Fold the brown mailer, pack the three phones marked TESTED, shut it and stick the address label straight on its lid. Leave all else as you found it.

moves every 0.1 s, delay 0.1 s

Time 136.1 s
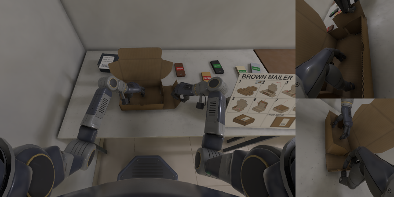C559 R545653345488599506413486547001t515529608i521544604m506545571r490540561l479540556e561627261 L486664352501600502415501448080t514503624i524406626m506408625r490459564l479461558e442625267 E500559

R478473501498500497500i501494496m500500497r500500497l500501498
R472479501497501495500m500500497l500501498
R468485500496501493500m500500497r500501498l500501498
R466490500495501491500i502493493l500501498
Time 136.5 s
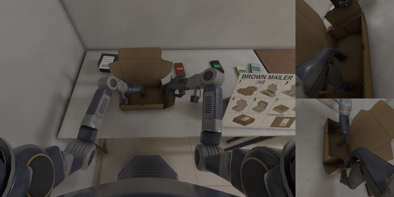C559 R536643344495600503412494547001t514529609i520545606m506547567r490540558l479541553e561627265 L487664352501600501415501448080t514502624i524406626m506408625r490459564l479461558e442625267 E500559

R464495501494501490500m500500498r500501498
R464500501494500489500m500499498r499501499l500501499
R465505501494500489500
R476506501496501493500
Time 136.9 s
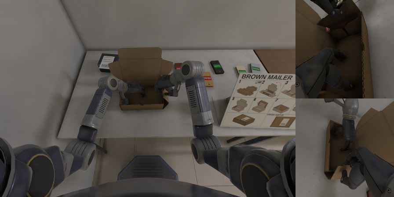C559 R522641344512599495412513546003t513530609i520548607m506547564r490541557l478542551e559624272 L487664352501600502415501448080t514502624i524406626m506407625r490459564l479461558e442625268 E500559

R492504502498501499500t506507493r500502499
R518501503502501508500
R541499503506501514500t506504496i503488490m500498499
R552504502508502516500
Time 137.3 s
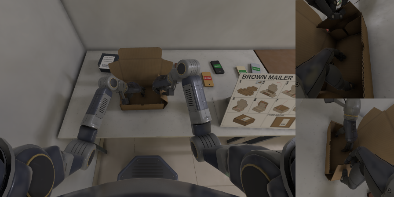C559 R524641344510599495412511546001t514532606i519549608m506546563r490543556l478542551e559624274 L487664352501600501415501448080t514502624i524406626m506407625r490459564l479461558e442625268 E500559

R550510502508501515500
R532508501505500510500
R511503500
R501500500t504503497i503489490
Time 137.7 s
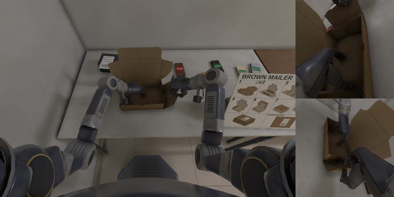C559 R540644345492600505412491547000t515532607i520548606m506545563r490543556l478542551e561626265 L487664352501600501415501448080t514502624i524406626m506408625r490459564l479461558e442625267 E500559

R499500500500501500500
hold
Rt503503499i502491493
Rt501501499i501496497
Rt500499500i500501500
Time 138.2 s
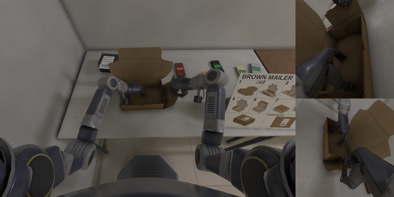C559 R541644345492600505412491547000t515532607i520548606m506545563r490543556l478542551e561627265 L487664352501600501415501448080t514502624i524406626m506408625r490459564l479461558e442625267 E500559

Rt500497500i500502501
Rt500496501i499503501
Rt500495500i499504501
Rt500490499i498518500m500498503r500499502l500500502
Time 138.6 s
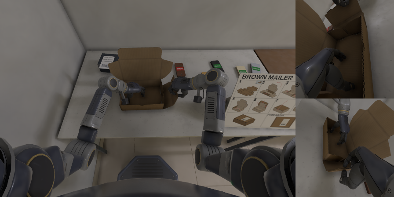C559 R541644345492600505412491547004t515528608i519550607m506545563r490543556l478542551e561627264 L487664352501600501415501448080t514502624i524406626m506408625r490459564l479461558e442625267 E500559

Rt499486504i497525500m500499507r500498506l501498505
Rt499487505i497522500m500499505r500498504l500499503
Rt501494501m500500506r500497504l501498505
Rt501501496m500500505r500498504
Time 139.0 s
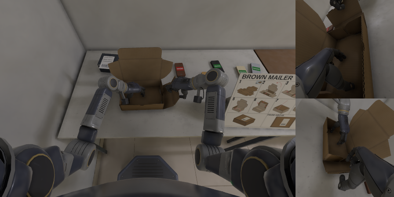C559 R541644345492600505412491547030t514514611i516575607m506543568r490541561l478541555e561627264 L487664352501600501415501448080t514502624i524406626m506408625r490459564l479461558e442625267 E500559

Rt501504496m500500505
R500498500t501503497l500500502
R500487500r500501502
R500475500
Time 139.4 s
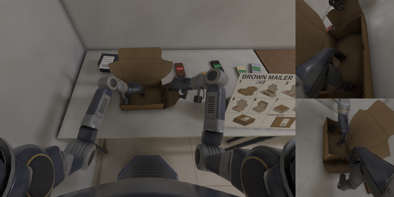C559 R541643344492600504412491547028t516517607i516577607m506543574r490539564l479539559e561627265 L487664352501600501415501448080t514502624i524406626m506408625r490459564l479461558e442625267 E500559

R503472501502502503500
R506476501505505508500
R511483502508507511500
R515489504509508511500
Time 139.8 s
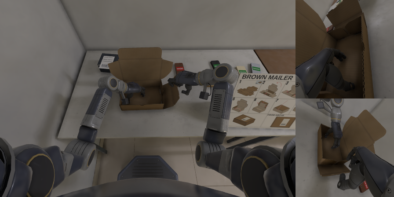C559 R542632345485598511416481551028t516517606i516577607m506543574r490540566l478539559e562626267 L487664351501600501415501448080t514502624i524406626m506408625r490459564l479461558e442625267 E500559

R517493505509508512500
R518497505509508512500
R519499506509508512500
R519500506509508512500
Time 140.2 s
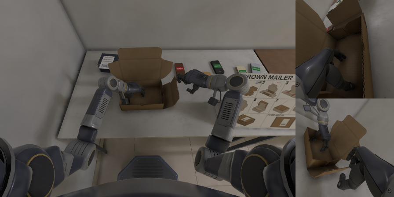C559 R550629348470591527428460556028t516517606i516577607m506543574r490540566l478539559e561627261 L487664352501600501415501448080t514502624i524406626m506408625r490459564l479461558e442625267 E500559

R518500506508508511500
R517500505508508510500
R511500503505505507500
R504500501
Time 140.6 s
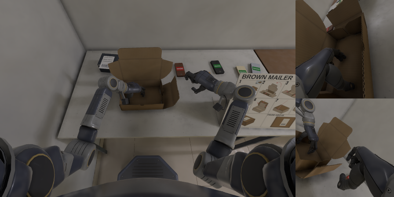C559 R557629351459581541443442558028t516517606i516577607m506543574r490540566l478539559e560628256 L487664352501600501415501448080t514502624i524406626m506408625r490459564l479461558e442625267 E500559

hold
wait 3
R498501500
hold
hold
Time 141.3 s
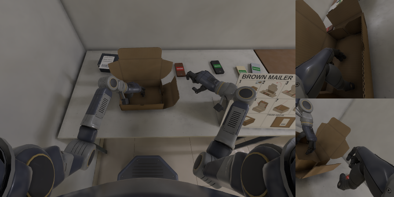C559 R557629351459581542444441558028t516517606i516577607m506543574r490540566l478539559e560628256 L487664352501600501415501448080t514502624i524406626m506408625r490459564l479461558e442625267 E500559

hold
Rt500500501i500500502m500500501
Rt501496507i500506509m500501510
Rt504487515i502517516m499512532
Rt499478516i503524514m499540547
Rt497477509i505518507m500553539
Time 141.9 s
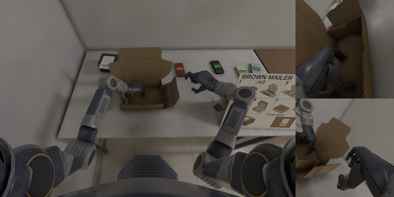C559 R557629351459581542444441558037t518512614i516585618m506544587r490540566l478539559e560628256 L487664352501600501415501448080t514502624i524406626m506408625r490459564l479461558e442625267 E500559

Rt497484502i506510501m501549518
Rt499492499i505504499m501527502
Rm501513499
Ri501501500
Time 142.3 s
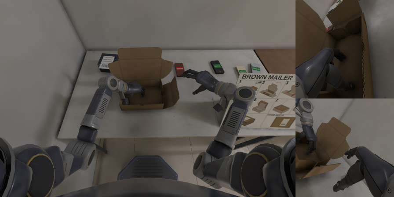C559 R557629351459581542444441558096t515489623i523605625m506601626r490540566l478539559e560628256 L487664352501600501415501448080t514502624i524406626m506408625r490459564l479461558e442625267 E500559

R499502499501500500500t500508501i500489501m500491500
R500507499t500511501i500484501m500488500
R500512499501500501500t500514501m500488500
R500515500502500502500t500512500i500489500m500488500
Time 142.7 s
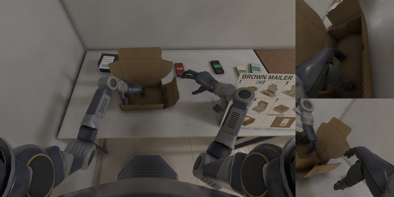C559 R557630351459581542443441558086t515495624i524595626m506597625r490540566l478539559e559628255 L487664352501600501415501448080t514502624i524406626m506408625r490459564l479461558e442625267 E500559

R499517500502500502500t500511500i500494500m500489500
R498519499502500502500t500506500i500495500m500495500
R498520499502500502500t500504500m500499500
R497520499502501502500t500515499i500492500m500494499r500500498l500500499
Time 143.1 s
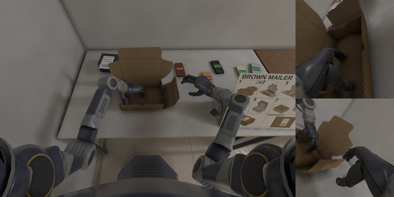C559 R557638351456578544445438556061t515508624i524585625m506585625r490540566l478539559e558629252 L487664352501600501415501448080t514502624i524406626m506408625r490459564l479461558e442625267 E500559

R495519499502500501500t500503500i500498500m500497500r500500501l501500500
R493516499502500501500t500498500i500501500m500499500r500500501
R492513499
R491511498501500501500
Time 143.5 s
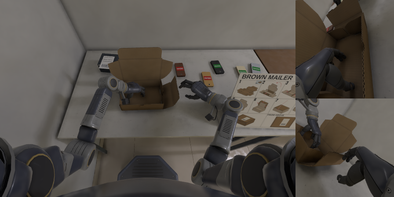C559 R555646351454575547447434554053t515514624i524582625m506582625r490540566l479539559e557629250 L487664352501600501415501448080t514502624i524406626m506408625r490459564l479461558e442625267 E500559

R487507498502499502500m500501500
R481502498503498503500t500499500
R477499498504497504500
R476499498503497503500
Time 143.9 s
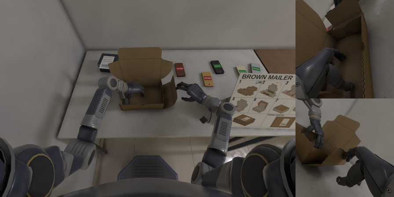C559 R549649350451573548449431551058t515511624i524583625m506583625r490540566l479539559e556629247 L487664352501600501415501448080t514502624i524406626m506408625r490459564l479461558e442625267 E500559

R475499499502496502500
R475499500502494502500
R476500500501492501500
R476501500501490501500
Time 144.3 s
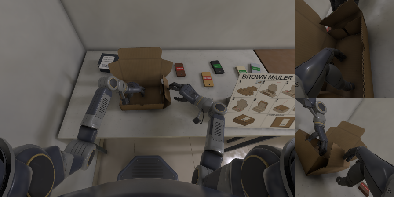C559 R539648350445568548449427545058t515510624i523584625m506584625r490540566l479539559e556629246 L487664352501600501415501448080t514502624i524406626m506408625r490459564l479461558e442625267 E500559

R477500501501488501500
R480500502500486501500
R483500503500485500500
R486500503500484500500
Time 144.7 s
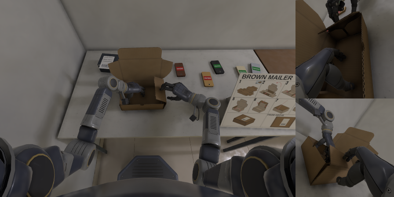C559 R529648350436567538443426535058t515510624i523584625m506584625r490540566l479539559e558629252 L487664352501600501415501448080t514502624i524406626m506408625r490459564l479461558e442625267 E500559

R490500503500483500500i501500501
R494500504500483500500
R496500505500483500500i501499500
R497500504500483500500
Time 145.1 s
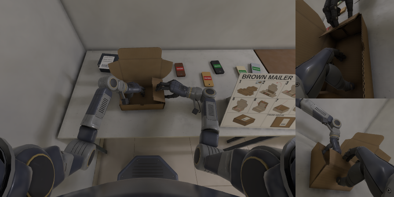C559 R524648351429567521436426519059t515509624i524584626m506584625r490540566l479539559e561626266 L487664352501600501415501448080t514502624i524406626m506408625r490459564l479461558e442625267 E500559

R497501504500483500500t500504500i500501500m500498500
R497501505500483500500t500509500i499499500m500496500r500500498l500500498
R498500504500486500500r500500497
R498499502500493500500t499508500i499498500l500500497
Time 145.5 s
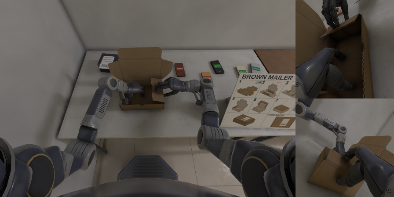C559 R523649352425566501434425502058t516510624i524584626m506583625r490540566l479539559e565619282 L487664352501600501415501448080t514502624i524406626m506408625r490459564l479461558e442625267 E500559

R498500500t499508500i500498500m500496500r500500497
Rt498506500i500499500m500498500r500500497l500500498
Rt498504500m500499500l500501498
Ri500501500r500501499
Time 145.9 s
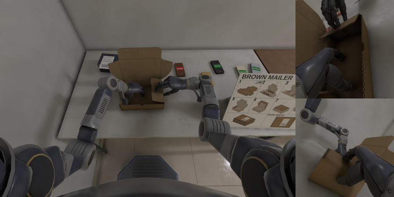C559 R523648352425566496434425498054t516512625i523582626m506580625r490540562l479540556e566617287 L487664351501600502415501448080t514503624i524406626m506408625r490459564l479461558e442625267 E500559

R496501500500500496500t499508499i500499500m500498500l501500500
R495503500501500490500r500501501l500499501
R494504500501501485500t499509499i500498500m500497500l500499502
R493505500501501483500t499507499m500497499r499500502
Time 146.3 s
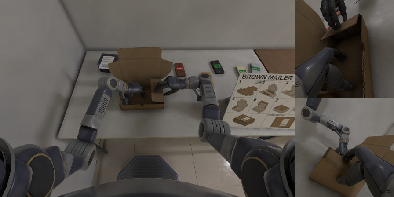C559 R523649352430572497428430497052t516514625i523581626m506580625r491541561l479540555e566617286 L487664351501600502415501448080t514503624i524406626m506408625r490459564l479461558e442625267 E500559

R494506500501500483500t499507499i500497499m500496499
R495506500501500485500r500500501
R496506500500501486500
R497506500500501487500t498503500
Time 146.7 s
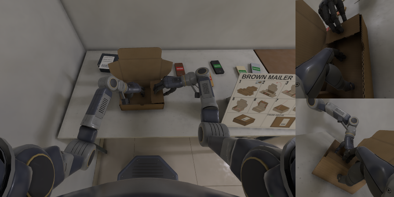C559 R522651352450586498414450496044t516518624i523578625m506577624r490541563l478539557e565619284 L487664352501600502415501448080t514502624i524406626m506408625r490459564l479461558e442625267 E500559

R498506500501501488500t499504500i500498500m500496500
R498506500501501489500t500505500m500497500
R499505500500500490500
R500504499500500491500t500504499i500498500m500497500
